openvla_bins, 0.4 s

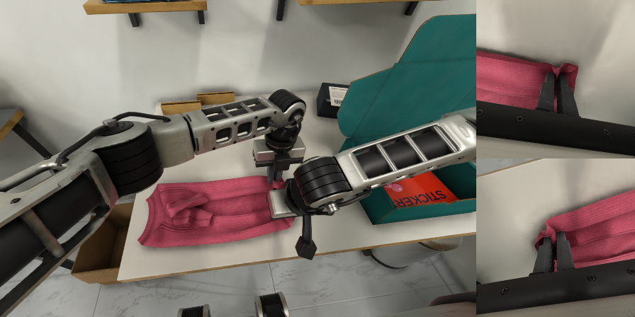R 112 128 477, -3 45 89, -99 10 -8, 6. L 94 53 541, 1 71 70, 99 -9 8, 6. Base. Head -8 50. Camera 1246, 0 -64 -77

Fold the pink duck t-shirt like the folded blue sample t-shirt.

125 129 128 128 128 128 2 125 128 128 128 128 128 17 128 128 128 128 128
